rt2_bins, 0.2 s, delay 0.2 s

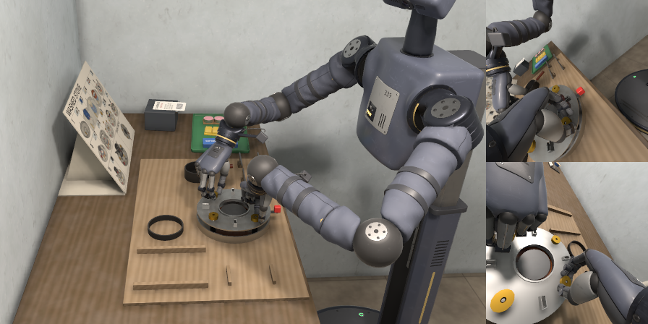R 521 -98 927, 0 0 -100, 78 63 0, 16, tips 17 32 124, 23 61 125, 6 65 125, -10 42 58, -22 41 52. L 426 28 928, 0 -1 -100, 20 98 -1, 15, tips 16 -31 124, 24 -60 124, 7 -63 125, -10 -43 56, -22 -42 51. Base. Camera 798 1145 1732, -24 -84 -48, -97 24 5

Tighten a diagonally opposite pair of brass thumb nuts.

0 129 126 128 128 128 131 217 129 122 129 128 129 129 128 132 129 128 128 129 128 128 128 132 129 128 129 128 132 215 130 130 129 128 128 128 129 128 128 128 128 128 128 128 128 128 128 128
